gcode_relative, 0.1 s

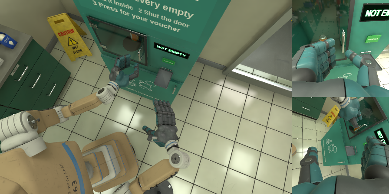R 531 117 1161, -7 87 -49, 69 40 61, 156, tips 0 -96 181, 43 93 184, 14 93 184, -14 93 184, -43 93 184. L 539 471 1133, 77 58 -28, 60 -80 1, 33, tips 0 30 181, 43 -28 184, 14 -28 184, -14 -28 184, -43 -28 184. Camera 455 3 2077, 9 25 -97, 92 -39 -2

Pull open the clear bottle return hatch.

T1 G91 G1 X0.3 Y0.3 Z-0.1
T2 G91 G1 X12.4 Y5.9 Z-1.5 A0.2 B-0.1 C0.6 S33.5
